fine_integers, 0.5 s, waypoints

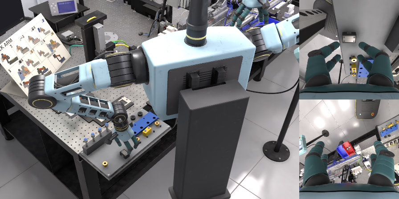R 290 -347 496, 0 0 -100, 0 100 0, 112, tips 19 -66 131, 19 66 131, -19 66 131, -19 -66 131. L 194 205 55, 7 -14 -99, 89 45 0, 43, tips 18 30 131, 19 -30 131, -19 -30 131, -19 30 130. Base. Camera -758 396 1180, 71 -22 -67, -30 -95 0
28973,-34734,49617,-1,-31395,-24,11170,1859,-6584,13116,1857,6569,13122,-1857,6569,13122,-1857,-6568,13122,19358,20456,5492,15732,25611,-1203,4341,1820,2976,13087,1857,-2986,13099,-1857,-2978,13069,-1857,2972,13050,0,0,0

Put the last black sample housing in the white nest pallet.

28980,-34719,49619,1,-31385,-25,11170,1859,-6583,13116,1857,6567,13123,-1857,6567,13123,-1857,-6567,13123,19417,20454,2350,15744,25619,-1208,4400,1820,2997,13164,1857,-2922,13138,-1857,-2972,13073,-1857,2997,13051,8,0,3
